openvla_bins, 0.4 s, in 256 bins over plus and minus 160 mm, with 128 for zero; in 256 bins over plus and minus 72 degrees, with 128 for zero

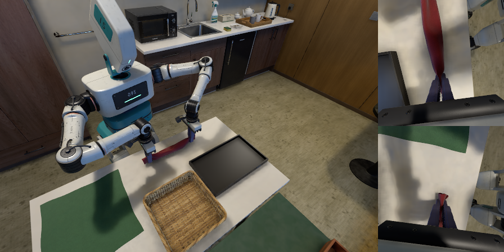R -223 188 1020, -3 73 69, -56 -59 59, 8. L 11 84 1141, -3 72 69, -56 -58 59, 6. Base. Camera 1651, 3 -72 -69

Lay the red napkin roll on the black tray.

128 114 115 128 128 128 15 128 115 115 128 128 128 15 128 128 128
